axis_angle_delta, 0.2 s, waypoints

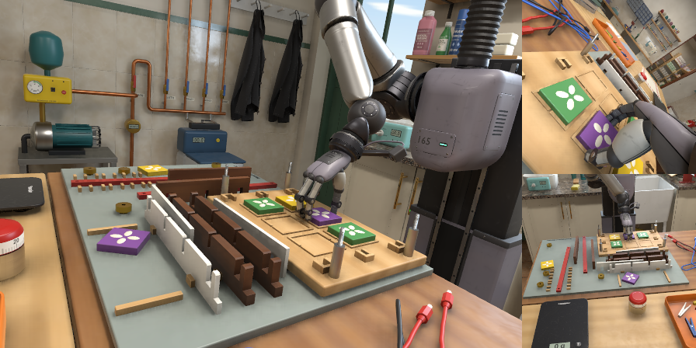R 418 -10 45, 0 2 -100, 100 3 0, 52, tips 14 7 105, 17 72 105, 3 72 105, -9 34 55. Base. Camera 856 425 261, -55 -80 -25, -84 54 12

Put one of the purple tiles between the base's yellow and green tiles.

position: 0.0 0.0 0.8; gripper: 5.4; thumb: 0.0 -0.1 0.0; index: 0.0 0.1 0.0; middle: 0.0 0.2 0.0; ring: 0.0 0.0 0.0
base: 0.0 0.0 0.0
